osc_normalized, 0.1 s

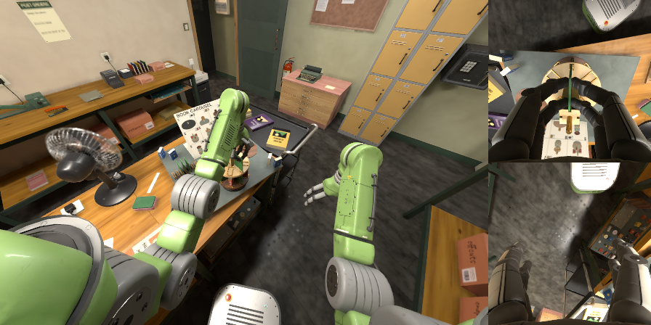R 468 -248 215, 0 0 -100, 0 100 0, 126, tips 18 -74 147, 18 74 147, -18 74 147, -18 -74 147. L 594 124 281, 4 -2 -100, -75 66 -4, 0, tips 19 8 146, 18 -7 146, -18 -7 146, -18 8 146. Base. Head 10 48. Camera 111 12 793, 66 12 -75, 17 -98 0

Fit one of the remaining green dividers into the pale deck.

[-0.002, -0.002, 0.001, 0.000, 0.000, 0.000, -1.00, 0.000, 0.000, 0.000, 0.000, 0.000, 0.000, 0.000, 0.000, 0.000, 0.000, 0.000, 0.000, -0.001, -0.002, -0.011, 0.000, 0.000, 0.000, 1.00, 0.000, 0.000, 0.000, 0.000, 0.000, 0.000, 0.000, 0.000, 0.000, 0.000, 0.000, 0.000, 0.000, 0.000, 0.000, 0.000, 0.000]
